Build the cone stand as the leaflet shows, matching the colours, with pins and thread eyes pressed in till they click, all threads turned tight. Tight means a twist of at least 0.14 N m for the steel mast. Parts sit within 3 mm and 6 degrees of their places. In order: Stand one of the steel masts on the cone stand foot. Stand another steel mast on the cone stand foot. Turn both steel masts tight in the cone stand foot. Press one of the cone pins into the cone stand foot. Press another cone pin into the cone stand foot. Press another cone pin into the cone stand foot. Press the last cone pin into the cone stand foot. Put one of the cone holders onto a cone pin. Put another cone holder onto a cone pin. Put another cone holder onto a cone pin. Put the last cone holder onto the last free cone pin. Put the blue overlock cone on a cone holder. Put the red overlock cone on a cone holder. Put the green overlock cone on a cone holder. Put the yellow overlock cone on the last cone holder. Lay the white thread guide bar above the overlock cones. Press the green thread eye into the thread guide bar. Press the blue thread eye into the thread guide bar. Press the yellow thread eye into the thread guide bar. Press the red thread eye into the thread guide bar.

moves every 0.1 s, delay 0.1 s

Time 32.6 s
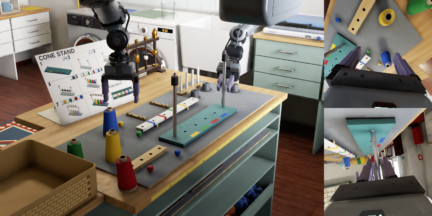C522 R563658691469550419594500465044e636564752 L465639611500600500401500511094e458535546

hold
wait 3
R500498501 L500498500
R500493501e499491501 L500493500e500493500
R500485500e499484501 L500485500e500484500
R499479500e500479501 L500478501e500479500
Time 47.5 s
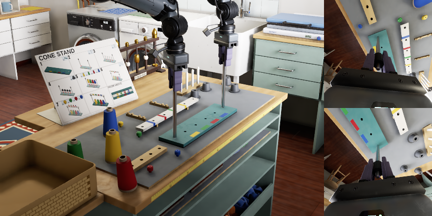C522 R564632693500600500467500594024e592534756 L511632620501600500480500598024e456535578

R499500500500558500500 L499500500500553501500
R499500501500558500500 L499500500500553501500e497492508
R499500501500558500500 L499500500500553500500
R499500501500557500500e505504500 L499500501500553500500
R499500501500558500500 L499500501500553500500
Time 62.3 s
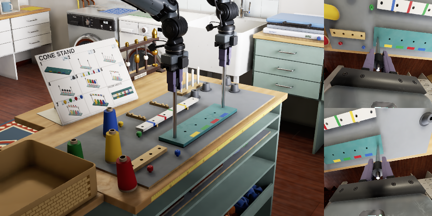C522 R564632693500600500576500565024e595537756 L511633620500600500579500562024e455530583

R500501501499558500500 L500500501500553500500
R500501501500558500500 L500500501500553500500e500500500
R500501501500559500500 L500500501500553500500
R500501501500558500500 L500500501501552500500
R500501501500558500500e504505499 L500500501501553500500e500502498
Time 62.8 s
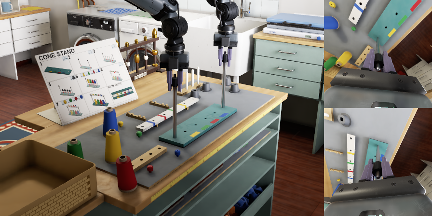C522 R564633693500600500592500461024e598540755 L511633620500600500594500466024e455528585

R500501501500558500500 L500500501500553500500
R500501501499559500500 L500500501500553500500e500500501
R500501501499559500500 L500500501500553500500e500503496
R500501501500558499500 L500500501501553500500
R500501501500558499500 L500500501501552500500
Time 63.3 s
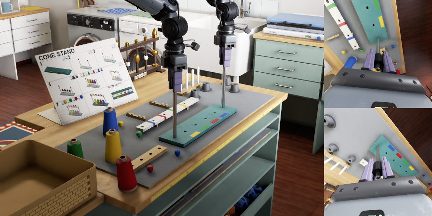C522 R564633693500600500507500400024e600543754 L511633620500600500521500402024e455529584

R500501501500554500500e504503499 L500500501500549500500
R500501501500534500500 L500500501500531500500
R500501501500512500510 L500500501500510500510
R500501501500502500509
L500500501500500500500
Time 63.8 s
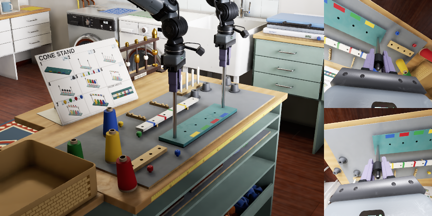C522 R564633693500600500447500415024e601544753 L511633620500600500465500406024e454527587

hold
hold
hold
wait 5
L500500499
hold
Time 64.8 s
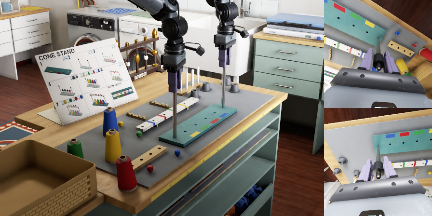C522 R564633693500600500447500415033e601544753 L511633620500600500465500406034e454527587

hold
hold
R500500500500476500500 L500500500500478500500
R500500500500451500500 L500500500500455500500
R500500500500443500500 L500500500500447500500
R500499500500443500500e495494503 L500500500500447500500
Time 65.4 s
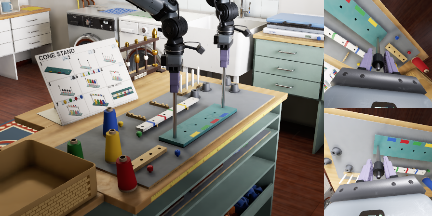C522 R564633693500600500492500400033e601543754 L511633620500600500508500400034e455530583

R500500500499442500500 L500500500500448500500
R499500500500442500500 L500500500500448500500e502506494
R500500500500443500500 L500500500500447500500
R500500499500443501500e494493502 L499500500500447500500
R501500500500442500500 L500501500500447500500
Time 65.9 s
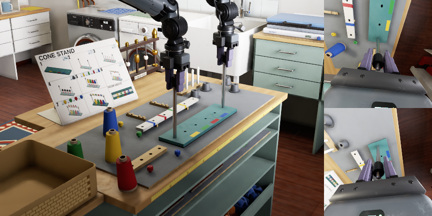C522 R564633693500600500590500456033e598540755 L511633620500600500593500462034e456533579

R500500500500442500500 L500500501500447500500
R500500500500442500500 L500500500500447500500e502505496
R500500500500442500500 L501500500500447500500
R500500500500443500500e493492503 L500500500500448500500
R500500500500443501500 L500500500500448500500
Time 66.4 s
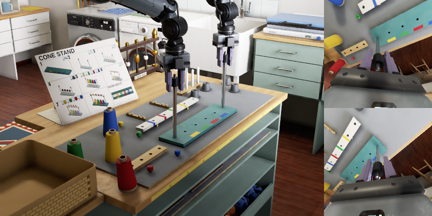C522 R564633693501600500586500552033e594537756 L511633620500600500587500550034e457537575

R500500500500442501500 L500500500500447500500
R500500500500442500500 L500500500500447500500
R500500500500442500500e492492501 L500500500500447500500
R499500500500442500500 L500500500500447500500
R500499500500443500500 L500500500500448500500e502503498
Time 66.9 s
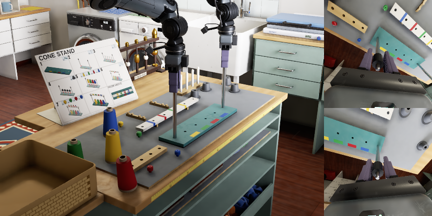C522 R564633693500600500492500600033e590533756 L511633620500600500504500600034e459541572

R500500500500443500500 L500500500500448499500e498495504
R500500500500443500500 L500500500500447499500
R500500500500442500500 L500500500500447500500e501502500
R501500500499442500500 L501500499499447500500
R500500501500442500500e491490500 L500500501500447500500e498497504
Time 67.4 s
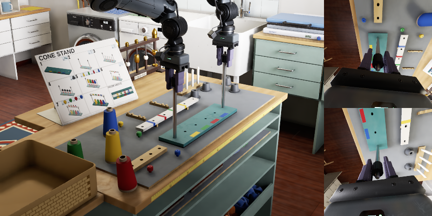C522 R564633693500600500408500539033e587529756 L511633620500600500418500557034e459542572

R500500500500443500500 L500500500500448500500
R499500499500447500487 L499500500500451500486e500500499
R500500500500467500500 L500500500500469499500
R500500500500488500500 L500500500
R500500500 L500500500500499500500
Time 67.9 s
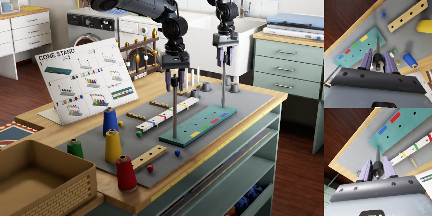C522 R564633693500600500410500457033e583526756 L510633620500600500401500483027e459541572

hold
hold
L500500500500500500495
R500500500500500500494
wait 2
R500500500500525500500 L500500500500522500500
R500500500500549500500 L500500500500545500500
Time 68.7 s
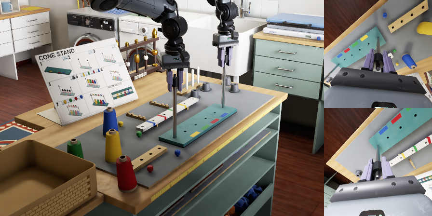C522 R564633693500600500405500470024e583527756 L511633620500600500400500496024e459541572

R500500500500557500500e509508501 L500500500500553500500
R500500500500557500500 L500500500500553500500e496493507
R500500500500558500500 L500500500500553500500
R500500500500558500500 L500500500500552500500
R500500500500558500500e509506500 L500500500500553501500e496494506
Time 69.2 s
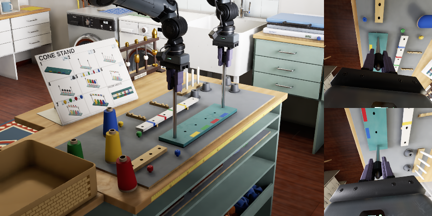C522 R564633693500600500430500571024e588531756 L511633620500600500443500582024e457538575

R500500500499558500500 L499500500500553500500
R499500500500558500500 L499500500500553500500e497492507
R499500500500558500500 L500500500501553500500
R499500501500557500500e506505500 L499500500500553500500
R499500501500557500500 L499500500500553501500e497492509
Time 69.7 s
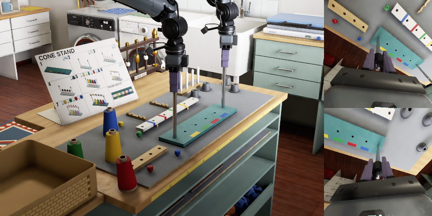C522 R564633693500600500541500591024e592535756 L511633620500600500549500587024e456534579

R499500501500558500500 L500500500501552500500
R499500501500558500500 L500501501500553500500
R499500501500558500500 L500501501500553500500e497491510
R500500502500558500500 L500501500501552500500
R500500502500558500500e506503500 L500501501500552500500
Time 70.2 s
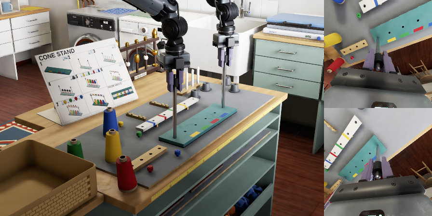C522 R564633693500600500599500515024e596539755 L511633620500600500599500516024e455529584

R500500502500558500500 L500501501500553500500e500501500
R500500502500558500500 L500501500500553500500
R500500501500558500500 L500501501501553500500e500499500
R500500501499557500500 L500501501500553500500e500503497
R501500501499558500500 L500501501500553500500
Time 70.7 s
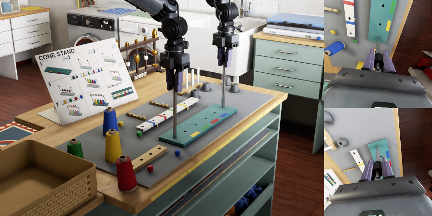C522 R564633693500600500558500419024e599542754 L511633620500600500566500425024e455529584

R501500501500558500500 L500501500501553500500
R501500501500558499500e503503499 L500501500500553500500
R499500500500558499500 L500500500500554500500
R499500501500555500500 L501500500500550500500
R499500501500535500500 L501500500500531500500
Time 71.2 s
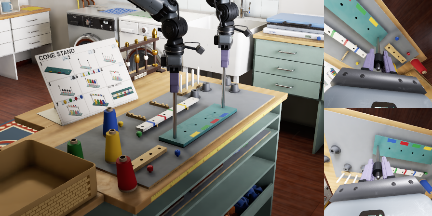C522 R564633693500600500456500410024e602544753 L511633620500600500475500403024e454526588

R500500501500512500510 L500500500500511500510
R500500501500502500509 L500500500500502500509
hold
hold
hold
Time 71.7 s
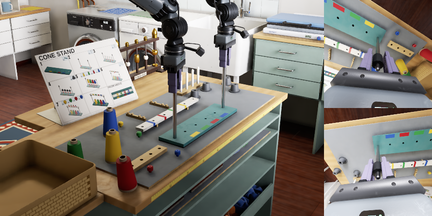C522 R564633693500600500447500415033e602545753 L511633620500600500465500406033e454525588

hold
hold
hold
R500491500500491500500e490487506 L500490500500490500500
R499481500500482500500e481475510 L500480500500478500500
R498473501500474500500e476466511 L499472500500468500500
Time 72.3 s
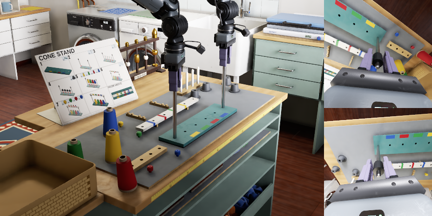C522 R564629693500600500459500409033e598539755 L511629620500600500481500402033e454523587

R497469501500467500500e474460510 L499469498500462500500
R488472506500465500500e475459507 L498474494500459500500
R478482510500468500500e480466504 L496483490500457500500
R469500515500480499500e487484501 L494494485500457500500
R463516520500492499500e491499498 L494504481500458500500
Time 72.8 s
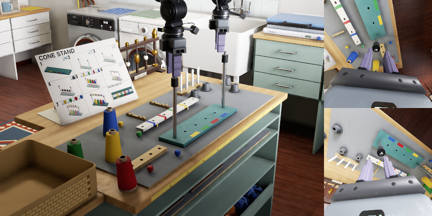C522 R555619698500600500513500401033e587522758 L509617616500600500555500417033e452517579

R464525524 L492513476500458500500e505516453
R467527529e501512498 L490520473500458500500e510519445
R472528533500500501500e505512499 L490523471500458500500e514516444
R476528536 L490523472500458500500e519514444
R478527538 L490524471500458500500
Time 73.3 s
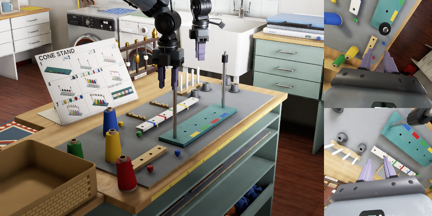C522 R538633715500600499515499401033e586527757 L504628601500600500598500483033e458526551

R480527538 L489524470500458500500
R480527538 L489523472500459500500
R480527538 L490522474500461500500
R480527539 L492518478500467500500
R482526537e484510491 L494513483501476500500
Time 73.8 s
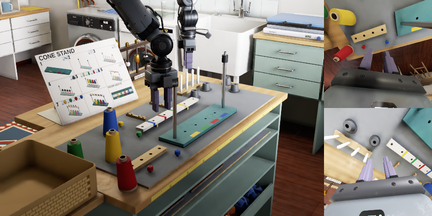C522 R527649736500600499515499401033e582533754 L498640586500600499584500554033e468526532

R485521530 L497507492501487500500
R488514522 L499502497
R494507512
R499502504
hold
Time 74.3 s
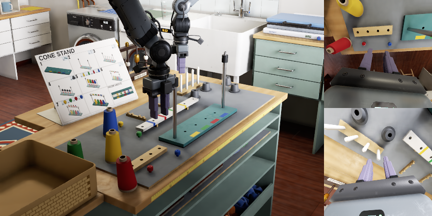C522 R522656746500600499515499401033e577536751 L497642584500600500577500564033e470525529

R500500500
R499501500
R500507500
R500514499
R500520498
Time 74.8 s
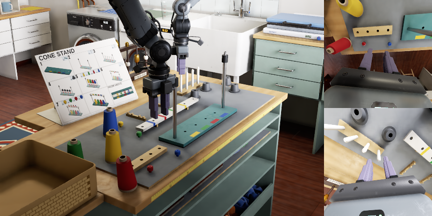C522 R522660746500600500515500401033e576538749 L497642584500600500577500564033e470525529

R500524498
R501521499
R501515500
R500508501
hold
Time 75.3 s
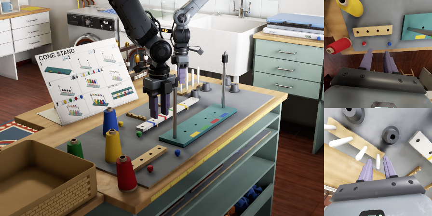C522 R522668745500600500515500401033e573544745 L497642584500600500577500564033e470525529

R500500500
R500500500500499500467
R500500500
hold
hold
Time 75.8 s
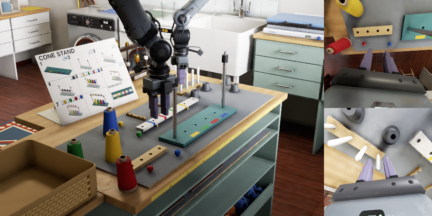C522 R522668745500600500516500401033e573544745 L497642584500600500577500564033e470525529

hold
hold
hold
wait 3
R500487497
R499474492e505482512
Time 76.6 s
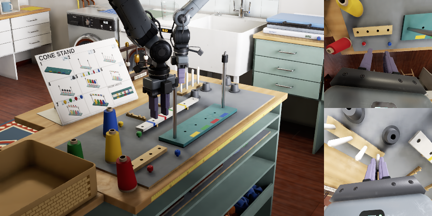C522 R522666745500600500515500401011e574543746 L497642584500600500577500564033e470525529

R497471476e502482510
R495476460e498489504
R493486450e491499496
R492495447e485505490
R493500445
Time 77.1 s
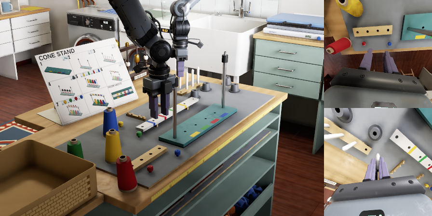C522 R519656727500600500516500401011e571539747 L497642584500600500577500564033e470525529

R494500446
R493500446
R493500445
R492501446e476510475
R493501446
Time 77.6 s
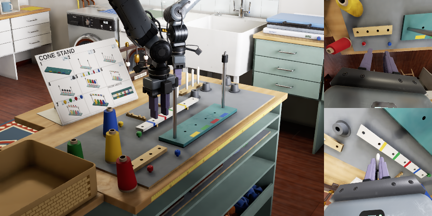C522 R515656694500600500515500401011e560545736 L497642584500600500577500564033e470525529

R494500446
R497500446
R500500446
R503500446e483510466
R508500446e485510466
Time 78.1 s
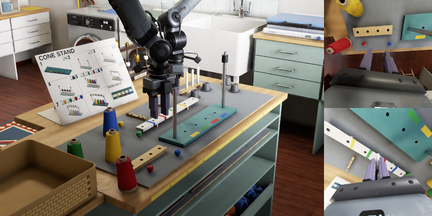C522 R513656667500600500515500401011e550552718 L497642584500600500577500564033e470525529

R511501447e489512466
R514503448e492513465
R514505451e494513464
R511510463
R507513477
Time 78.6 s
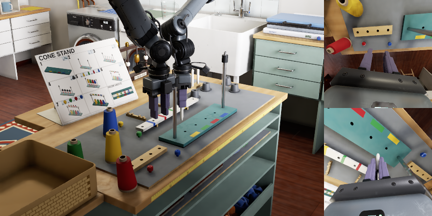C522 R520658638500600500516500401011e546559700 L497642584500600500577500564033e470525529

R504509490
R501503497
hold
hold
R500503500
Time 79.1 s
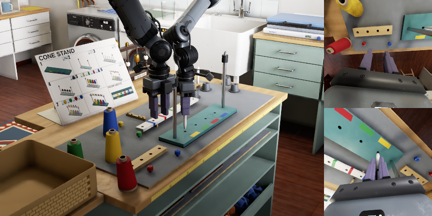C522 R521661634500600500516500401011e546560697 L497642584500600500577500564033e470525529

R500507501
R501509500
R501510500500501501500
R500509500
R500508501500500500500
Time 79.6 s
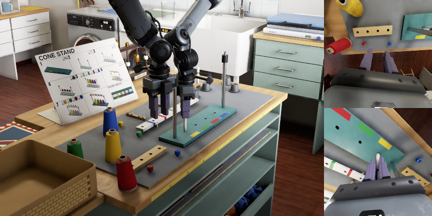C522 R521665634499600500515500401011e547562696 L497642584500600500577500564033e470525529

R499509501
R500510501
R500513501
R500514501
hold
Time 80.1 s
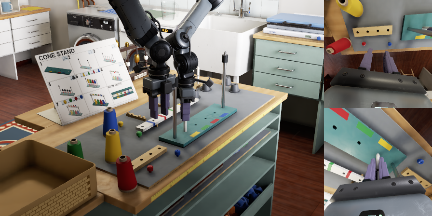C522 R521667634500600500515500401011e548563695 L497642584500600500577500564033e470525529

hold
R501506501
R501502501
R501501501
hold
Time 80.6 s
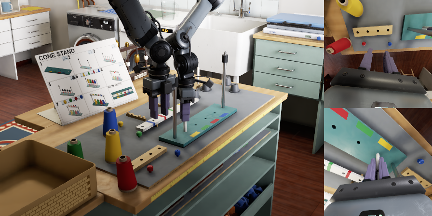C522 R521667634499600499515500401011e548563695 L497642584500600500577500564033e470525529

hold
R501501501501500500521
hold
hold
hold
hold
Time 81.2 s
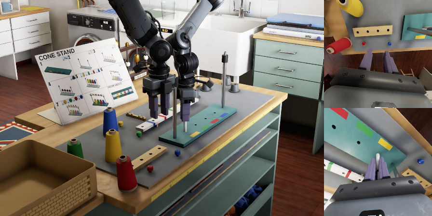C522 R521667634499600500515500401029e548563695 L497642584500600500577500564033e470525529

hold
R500498499
R500487500e495493505
R500473501e493488510
R499459503e492485514
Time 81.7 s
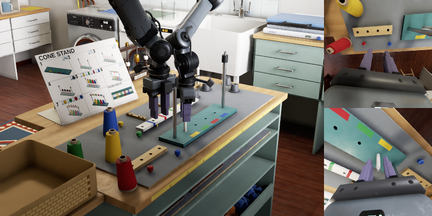C522 R521663634499600500515500401032e546560697 L497642584500600500577500564033e470525529

R500452506e492483518
R501455518500499499500e492477526
R502463533500498499500e497475536
R503479546500497500500e507481542
R504494552500497500500e517487545
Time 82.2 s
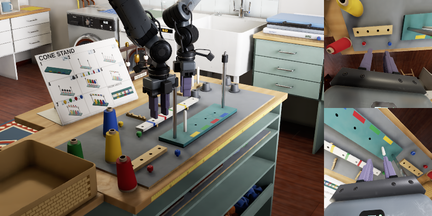C522 R522640648499600500518500402032e545549714 L497642584500600500577500564033e470525529

R504502554500497499500e522489543
R503504555500496499500e524489540
R503506555500496500500e526489538
R504506554500497500500e527488535
R504505554500497500500
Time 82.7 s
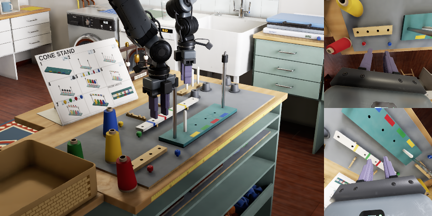C522 R524642678500600500524500403032e559543736 L497642584500600500577500564033e470525529

R503505554500497500500
R503505554500497500500
R503505554500497500500
R504505555500496500500e523486519
R504505554501496500500
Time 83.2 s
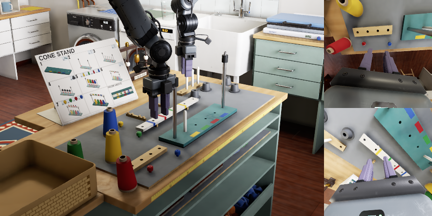C522 R526645708500600499531500405032e574536749 L497642584500600500577500564033e470525529

R503505554501497500500
R503506554500497500500
R503505554500497500500
R504505554500497500500e511492507
R503507553500497500500e507495504
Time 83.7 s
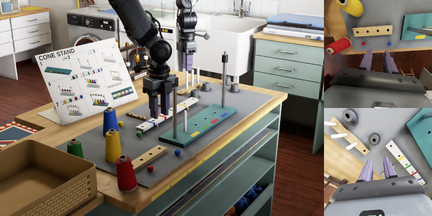C522 R528648735500600500536500407032e584532755 L497642584500600500577500564033e470525529

R502510551500497500500e504499501
R503514538500498500500e499503499
R502516523501498500500
R500510510
hold
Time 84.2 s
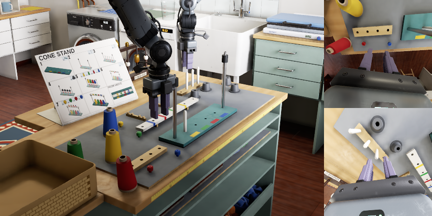C522 R530655756500600500540500408032e583533754 L497642584500600500577500564033e470525529

R500500500
hold
hold
hold
R499507500
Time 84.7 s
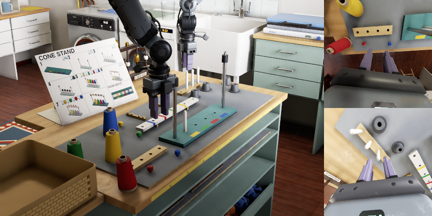C522 R530655756500600500540500408032e583533754 L497642584500600500577500564033e470525529

R499515500
R500522498
R500525499500500501500
R500523499
R500516500
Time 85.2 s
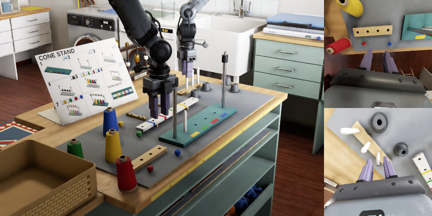C522 R530667755500600500540500408032e580541750 L497642584500600500577500564033e470525529

R499508500500500500500
hold
hold
R500500500500500500468
hold
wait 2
